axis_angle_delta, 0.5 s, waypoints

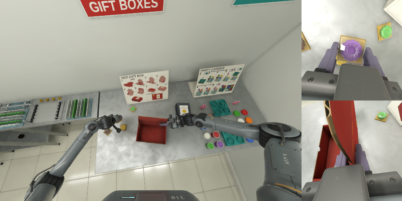R 377 -84 1034, 1 85 -53, 100 -1 0, 19. L 422 277 976, 35 -3 -93, 47 -86 20, 57. Base. Head 0 66. Camera 220 0 1807, 41 0 -91, 0 -100 0

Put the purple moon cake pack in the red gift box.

right position: 0.0 0.0 0.0; rotation: 0.44 -0.69 -0.58 0.1; gripper: 1.9
left position: -9.5 -11.0 0.6; rotation: -0.07 -0.24 -0.97 19.3; gripper: 5.3
